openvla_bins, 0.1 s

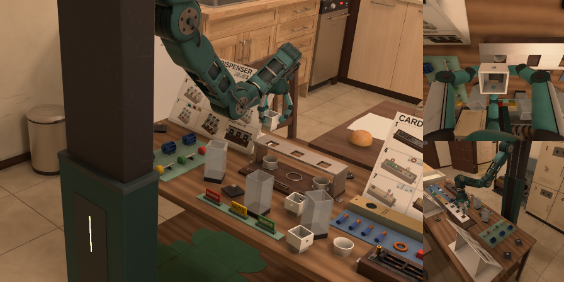R 194 -81 1785, -7 90 44, 32 44 -84, 51, tips 0 -35 152, 31 18 152, -26 15 151. Base. Camera 883, 6 -90 -43

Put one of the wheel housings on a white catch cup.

131 137 130 128 128 128 58 128 128 128 128 128 128 128 128 128 128 128 128
